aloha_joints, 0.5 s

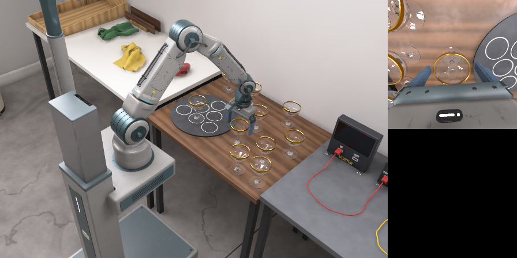R joints 8 35 -16 107 14 40 -32, 524 -168 102, 0 0 -100, 0 100 0, 110. Torso joints 489. Base. Camera -602 -916 1220, 56 51 -65, 69 -73 3
[0.137, 0.610, -0.274, 1.866, 0.248, 0.701, -0.557, 1.00, 0.489, 0.000, 0.000, 0.000]

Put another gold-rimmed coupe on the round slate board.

[0.132, 0.595, -0.279, 1.863, 0.242, 0.717, -0.551, 0.66, 0.490, 0.000, 0.000, 0.000]
